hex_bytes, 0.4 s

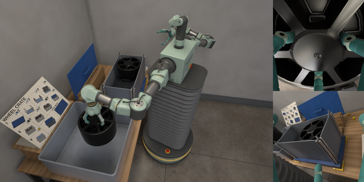R 216 766 1613, -96 13 -26, -2 86 51, 142, tips 0 -82 146, 71 41 146, -71 41 146. L -274 877 687, 0 100 0, 19 0 98, 81, tips 0 47 146, 43 -25 146, -42 -24 146. Base. Camera 1892, -2 68 73, 100 3 0

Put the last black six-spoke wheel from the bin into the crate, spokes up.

80080080080080080000080080080080080080080080080096EBC757F80281990A88E8008008007F17F67F48117EC800800800800
